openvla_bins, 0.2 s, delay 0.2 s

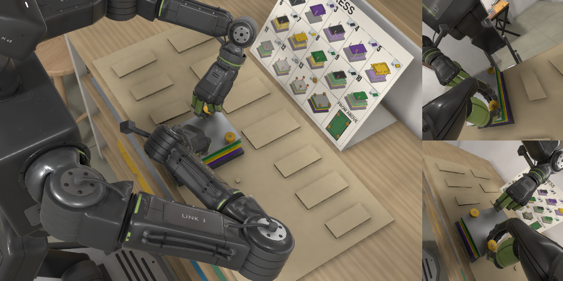R -60 42 1323, -1 59 81, 46 -72 53, 18, tips 14 32 124, 25 63 125, 6 66 125, -10 40 58, -21 40 52. L -7 -81 1410, 1 58 81, 68 -60 42, 17, tips 19 -32 124, 23 -63 124, 6 -64 125, -10 -41 57, -21 -40 52. Base. Camera 1191, 0 -58 -81

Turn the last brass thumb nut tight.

128 128 127 127 151 160 7 129 129 128 128 128 128 128 130 129 128 128 128 128 128 128 129 128 128 128 151 162 4 127 128 128 128 128 128 128 128 128 128 127 127 128 127 127 128 128 128
